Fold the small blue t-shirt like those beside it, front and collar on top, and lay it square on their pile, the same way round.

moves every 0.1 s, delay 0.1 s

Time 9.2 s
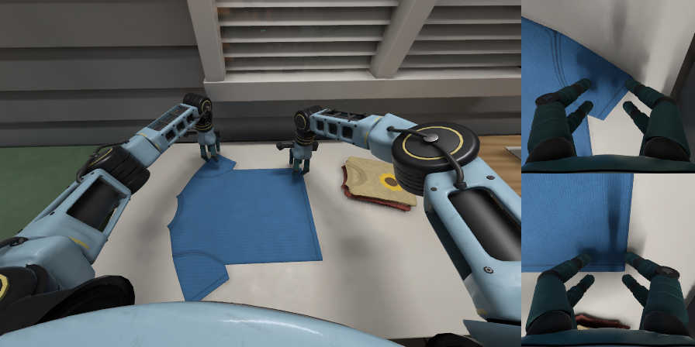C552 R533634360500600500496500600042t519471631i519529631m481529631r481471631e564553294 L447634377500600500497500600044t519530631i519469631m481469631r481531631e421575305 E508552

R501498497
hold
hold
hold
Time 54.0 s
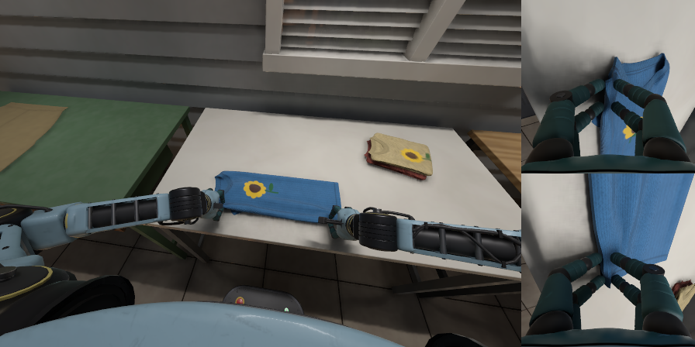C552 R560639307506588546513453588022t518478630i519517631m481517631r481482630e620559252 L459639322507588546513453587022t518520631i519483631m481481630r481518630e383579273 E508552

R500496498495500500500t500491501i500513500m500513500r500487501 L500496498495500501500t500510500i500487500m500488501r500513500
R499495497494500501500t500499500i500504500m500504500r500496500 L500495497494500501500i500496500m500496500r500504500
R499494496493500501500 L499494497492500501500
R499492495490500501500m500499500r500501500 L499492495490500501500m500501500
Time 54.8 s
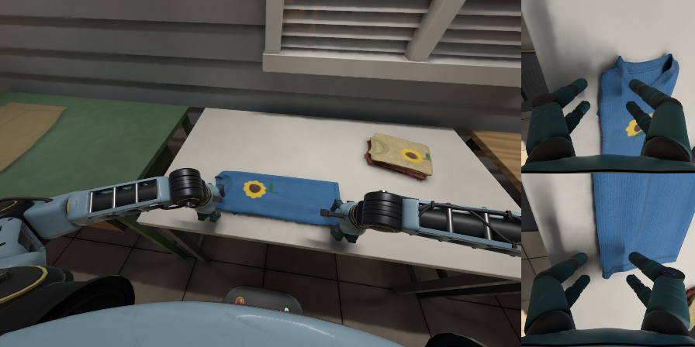C552 R560635304504596529514471595054t518465631i519535631m481535631r481464631e620555252 L458635320504596529514470595055t518536631i519464631m481465631r481535631e384578276 E508552

R493481501488493500500e493486514 L508481508488507503500
R490481502488490500500 L511481510488510503500
R486483503488486500500 L515482512489514504500
R484484504488482500500 L518484514489517504500
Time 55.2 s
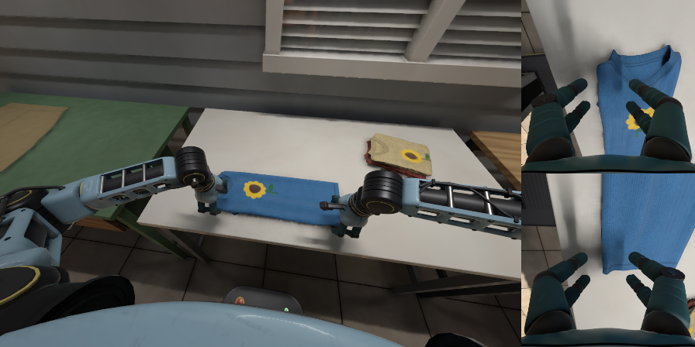C552 R558630305502599515506485599054t518465631i519535631m481535631r481464631e618552256 L461630322502599515523484596055t518536631i519464631m481465631r481535631e389579282 E508552

R480486505489480500500 L522486515489520503500
R478488505489478500500 L524488516489521503500
R475491505492478500500 L527491517492522502500
R473494505496478500500 L529494517496522501500
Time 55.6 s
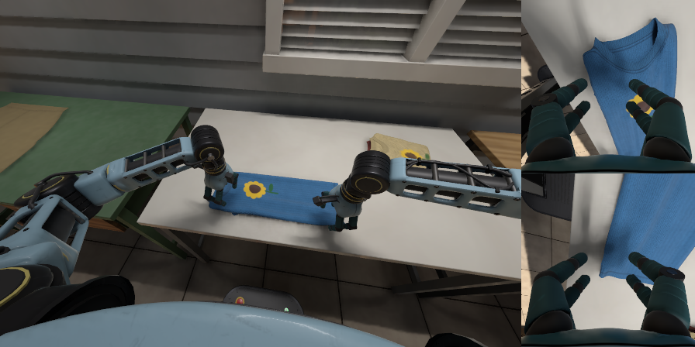C552 R551625306500600503484497599054t518465631i519535631m481535631r481465631e614549263 L468625327500600502543498590055t518536631i519464631m481465631r481535631e398580291 E508552

R472497505499478501500 L530496516499522500500
R472498505500478501500e479495523 L529498515501522500500
R472499505500478501500e479496522 L529498515501522500500
R472499506501478500500 L529499515501522500500
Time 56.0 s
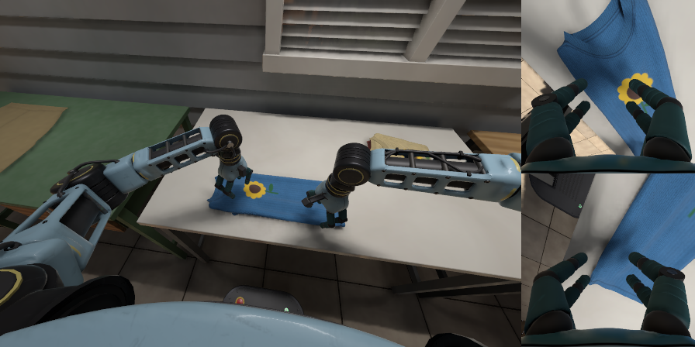C552 R542624308499600500460500591054t518465631i519535631m481535631r481465631e608548271 L477624332500600500564500576055t518536631i519464631m481465631r481535631e408580298 E508552

R472499506500478500500 L529499515501522500500
R472499506501478500500 L530499514501522499500
R472500506500478500500 L529501513501522500500
R472502505501478500500 L529501513501522500500
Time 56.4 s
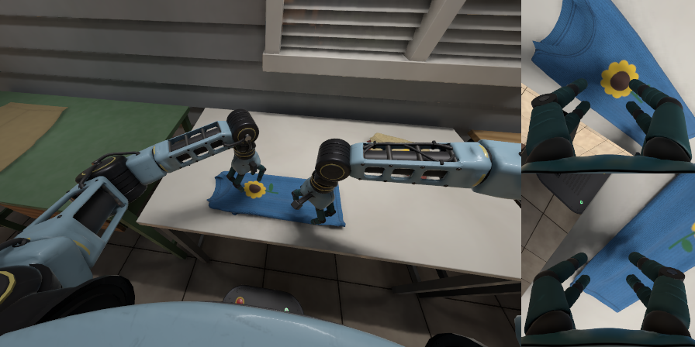C552 R533624310500600500438500579054t518465631i519535631m481535631r481465631e601547278 L487624337500600500581500558055t518536631i519464631m481465631r481535631e418579303 E508552

R472503505500478501500 L529503513500522500500
R472504505501478501500 L530503513500522499500
R472504506500478501500 L529504512500522499500
R472505505501478500500 L529505512501522499500
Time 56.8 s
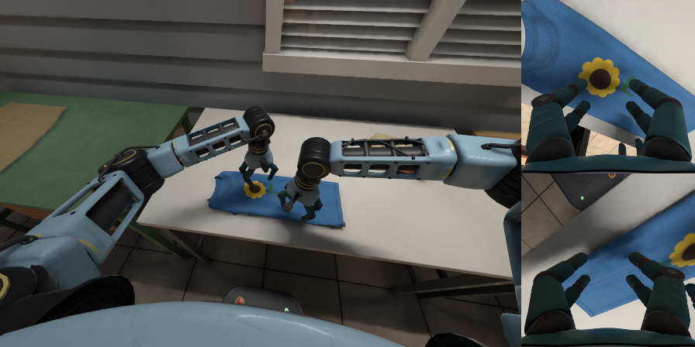C552 R524625312500600500421500561054t518465631i519535631m481535631r481465631e593548284 L497625342499600500593501536055t518536631i519464631m481465631r481535631e428577306 E508552

R473505505501478500500 L528505511501522499500
R474505505501478500500 L526505511501522500500
R476506505500478500500e479503510 L524505510501522500500
R479506504500479501500e479502509 L521506508501521500500
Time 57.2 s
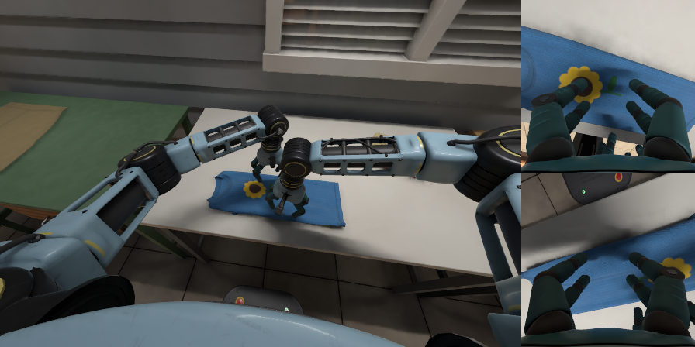C552 R516627314500600500408500540054t518465631i519535631m481535631r481465631e586550288 L506627346500600500599500512055t518536631i519464631m481465631r481535631e438576308 E508552

R482506503500482501500e483504507 L518506507501518500500
R485506502501485500500e485505506 L515506505501515499500
R489507502501488500500e490507504 L511507504501512499500
R492507500501491500500e492506503 L508507502501509499500
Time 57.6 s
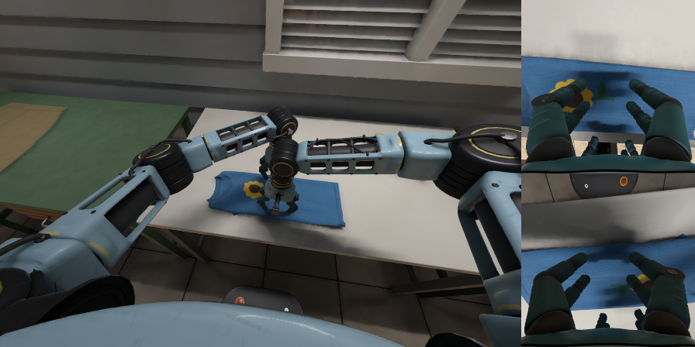C552 R510629315500600500402500520054t518465631i519535631m481535631r481465631e579551291 L511629348500600500600500492055t518536631i519464631m481465631r481535631e446574308 E508552

R495505500e494504502
L502502500
hold
L500499499500500500500
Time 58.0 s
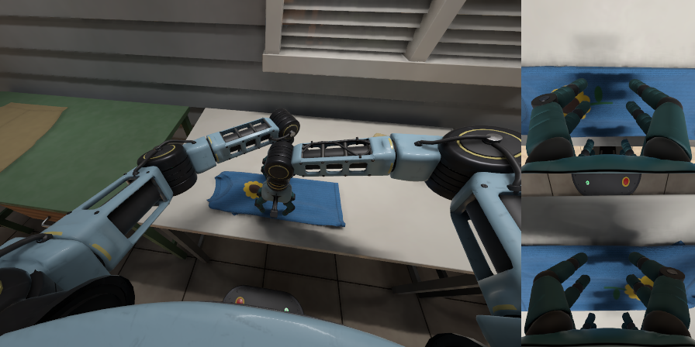C552 R508631316500600501401500514054t518465631i519535631m481535631r481465631e577552291 L513631349500600501599500486055t518536631i519464631m481465631r481535631e448574307 E508552

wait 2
R500502500 L500502499
R501505501 L500505500
R501508501 L500509500
R501511501 L500511500
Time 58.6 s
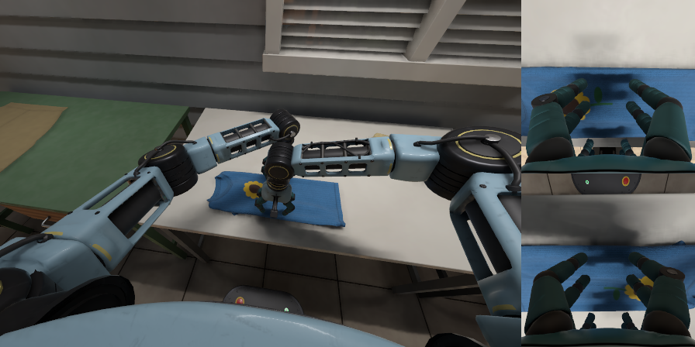C552 R508632316500600501401500515054t518465631i519535631m481535631r481465631e577553292 L513632349500600500599500486055t518536631i519464631m481465631r481535631e448574307 E508552

R501514501 L500513500
R501515501 L500514500
R500514501 L500514500
R500514500 L500514500
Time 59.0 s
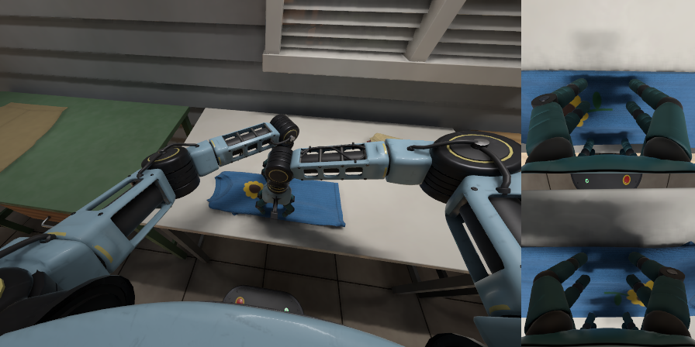C552 R509636317500600500401500515054t518465631i519535631m481535631r481465631e577555292 L513636349500600500599500486055t518536631i519464631m481465631r481535631e449576307 E508552

R500513499 L500513499
R500511499 L500511499
R500509499 L500509499
R500508499 L500507499
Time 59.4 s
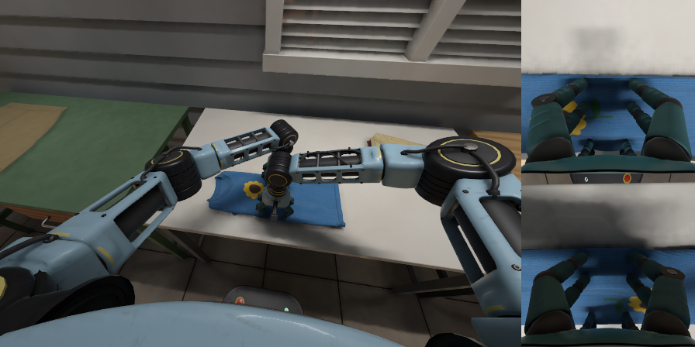C552 R509640317500600501401500515054t518465631i519535631m481535631r481465631e576557292 L514640350500600500599500486055t518536631i519464631m481465631r481535631e450577306 E508552

R500506499 L499506499
R499505499 L499505499
Li500501500
R500503499
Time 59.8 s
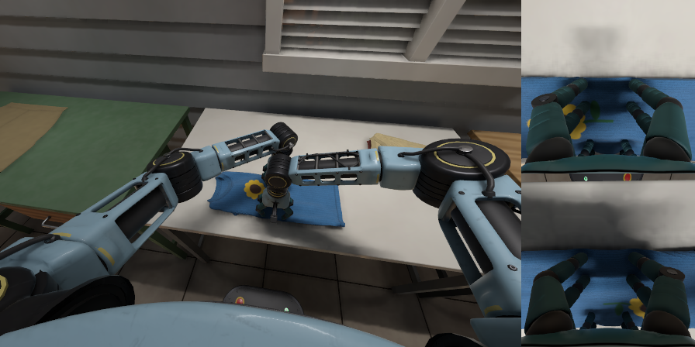C552 R509642317500600501401499515054t518465631i519535631m481535631r481465631e576559292 L514642350500600501599500486055t518536631i519465631m481465631r481535631e451578306 E508552

Lt500499500
hold
Rr500501500 Lm500499500
Lt501499500r500499500
Rt501500501m500500501
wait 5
Rt500499500r500501501 Lt499500500i500499500
hold
Rt499505500i500495501m500495500r500505501 Lt499495500i500505500m500504500r500495500
Rr500505500 Lt500495500m500505500
Ri500495500 Lt500495500
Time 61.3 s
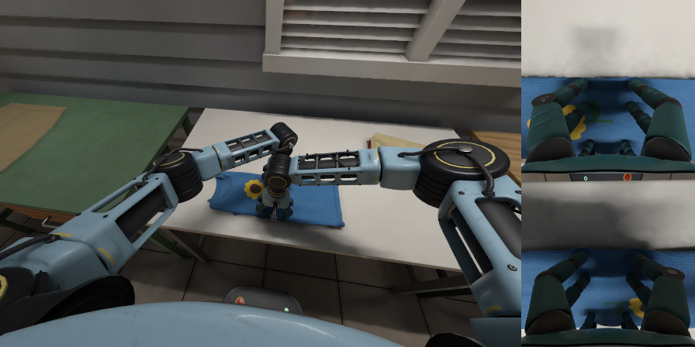C552 R509642317500600501401499514053t519465632i519535631m481535631r481465632e576559292 L514642350500600501599500486053t518534631i519465631m481465631r481535631e451578306 E508552

Rt500506500i500495500m500495500r500506500 Lt500495500i500505500m500505500r500495500
Rt500506500i500494500m500494500 Lt500495500i500505500m500505500r500495500
Rt500506500r500505500 Lt500495500i500505500m500505500r500495500
Rt500506500i500494500m500494500r500506500 Lt500495500i500505500m500505500r500495500
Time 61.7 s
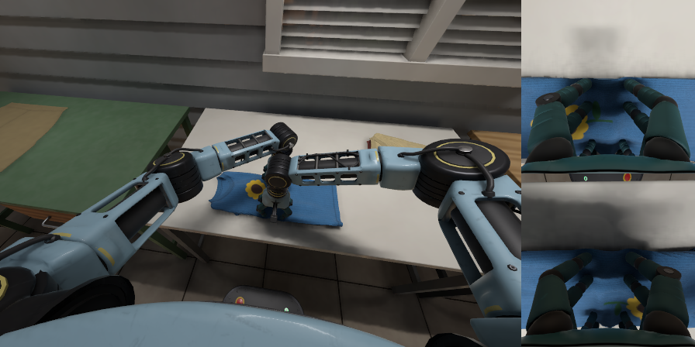C552 R509642317499600501401499514042t518472632i519530631m481530631r481470631e576559292 L514642350500600500599500486041t518528631i519471631m481469631r481530631e451578306 E508552

Rt500506500i500494500m500494500r500506500 Lt500495500i500505500m500505500r500495500
Rt500506500i500494500m500494500r500506500 Lt500495500i500505500m500505500r500495500
Rt500506500i500494500m500494500r500506500 Lt500495500i500505500m500505500r500495500
Rt500506500i500494500m500494500r500506500 Lt500494500i500505500m500505500r500495500
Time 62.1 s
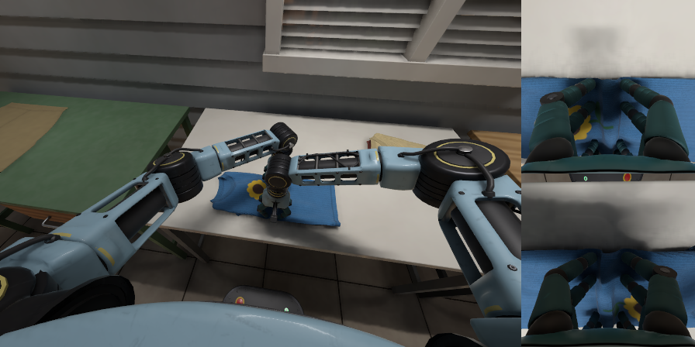C552 R509642317499600501401499514031t518478632i519525631m481525632r481475631e576559292 L514642350500600500599500486031t518523631i519476631m481474631r481526631e451578306 E508552

Rt500506500i500494500m500494500r500506500 Lt500494500i500505500m500505500r500495500
Rt500506500i500494500m500494500r500506500 Lt500494500i500506500m500505500r500495500
Rt500506500i500494500m500494500r500506500 Lt500494500i500506500m500504500r500496500
Rt500506500i500494500m500494500r500506500 Lt500494499i500506499m500504500r500496500
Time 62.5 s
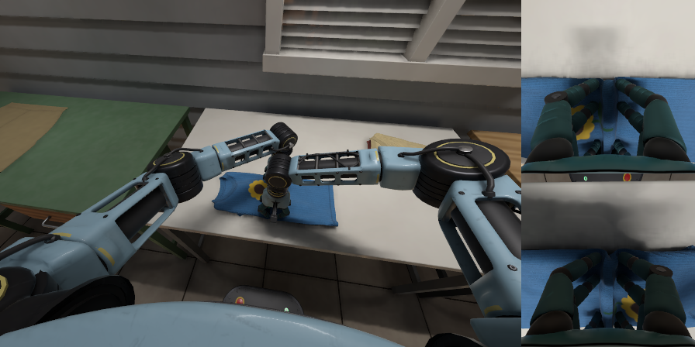C552 R509642317499600501401499514020t518484632i519521631m481520632r481481631e576559292 L514642350500600500599500486020t518517631i519481631m481479631r481520631e451578306 E508552

Rt500507500i500494500m500494500r500506500 Lt500494499i500506499m500504500r500496500
Rt500507499i500494499m500494499r500506499 Lt500494500i500506500m500504501r500496501
Rt500507499i500494499m500494499r500506499 Lm500504500r500496500
Rt500507499i500494499m500494499r500506499 Lt500495500i500505500m500504500r500496500
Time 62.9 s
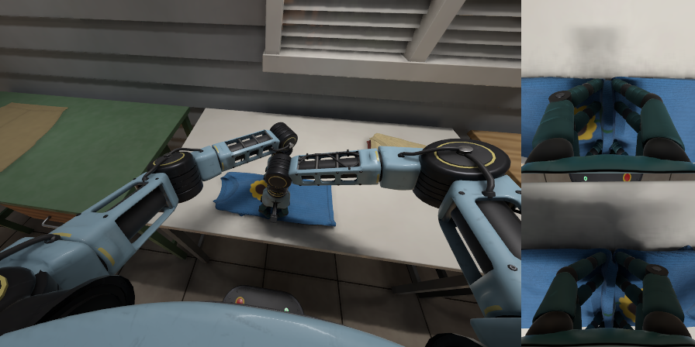C552 R509642317499600501401499514009t518491632i519516632m481515632r481486632e576559292 L514642350500600500599500486009t518511631i519486631m481482631r481516631e451578306 E508552

Ri500494500m500494500 Lt500493499i500506499m500505500r500495500
Rt500501500i500499500r500505500 Lt500493499i500507499m500505500r500495500
Rm500499499r500506500 Lt500498499i500503499m500505500
Lm500506500r500495500
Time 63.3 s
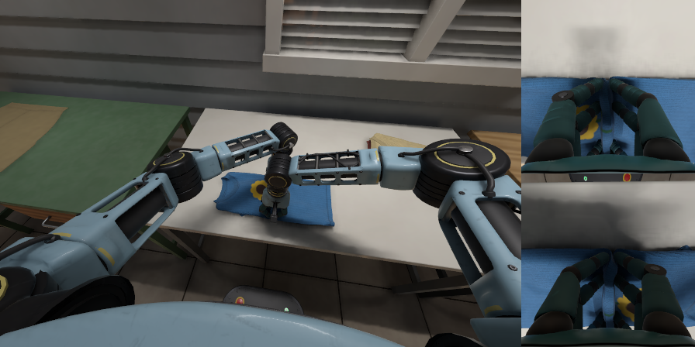C552 R509642318499600501401499514006t518494632i519516632m481513632r481489632e576559292 L514642350500600501599500486005t518507632i519486633m481486631r481512631e451578306 E508552

Rm500499499r500507499 Lm500506500r500495500
Rt500510495i500485494m500484494r500514493 Lm500507499r500494500
Rt500519489i500471485m500470484r500527483 Lm500502499r500496499
Rt500526483i500461475m500460473r500537472 Lt500489496i500517493m500516493r500485493
Rr500535473 Lt500480489i500530483m500530483r500472483
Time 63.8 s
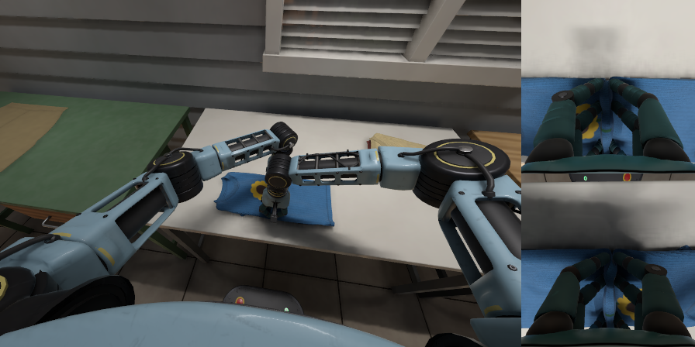C552 R509642318499600501401499514002t518495631i519514631m481512631r481493631e576559292 L514642350500600500599500486006t518508632i519486632m481487632r481510632e451578306 E508552

Lt500474483i500540472m500540472r500463472
Li500539473m500538473r500464474
hold
hold
hold
hold
hold
hold
hold
hold
hold
hold
hold
L500503499
hold
R500504499
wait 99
R500502500 L499501500
R500499500 L499498500500500500500
R499495500 L498494500
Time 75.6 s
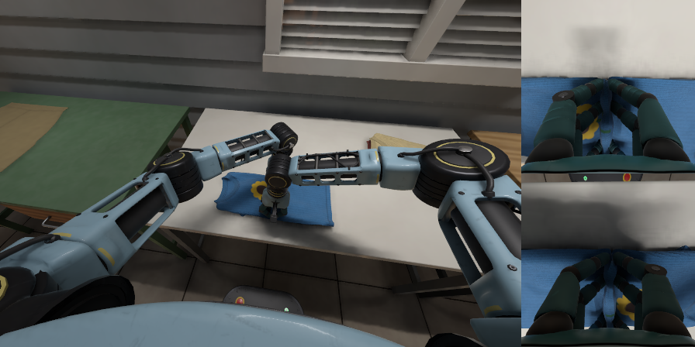C552 R509642318499600501401499514002t518496631i519514631m481512631r481493631e576559292 L514642350500600501599500486002t518506631i519488631m481489631r481508631e451578306 E508552

R498490500500500501500 L497490500500500501500
R496486499e499490501 L496485500
R495482499e499489501 L494482499501500501500
R492480499500500502500 L492479499501500502500
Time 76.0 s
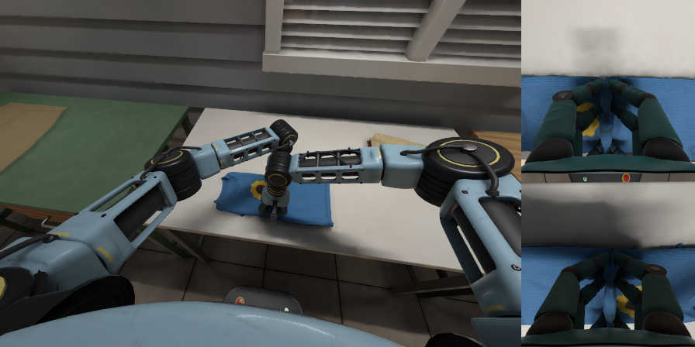C552 R508639317499600501401499514002t518496631i519513631m481512631r481493631e576557292 L513639350499600500599501486002t518506631i519488631m481489631r481508631e450577306 E508552

R489477500 L489477500
R486476502501500503500 L486475501500500503500
R483474502501500503500 L482474502500500503500
R479474503501500504500 L478474502500500504500
